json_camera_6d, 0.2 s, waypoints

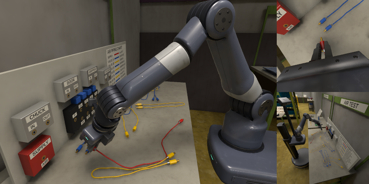R -155 185 559, -40 71 58, 55 -32 77, 13. Base. Camera 458, 0 -93 -37
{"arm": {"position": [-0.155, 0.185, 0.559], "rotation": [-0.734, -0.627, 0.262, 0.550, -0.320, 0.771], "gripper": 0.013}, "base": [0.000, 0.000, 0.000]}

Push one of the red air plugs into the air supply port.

{"arm": {"position": [-0.199, 0.197, 0.526], "rotation": [-0.814, -0.569, 0.116, 0.364, -0.345, 0.865], "gripper": 0.001}, "base": [0.000, 0.000, 0.000]}
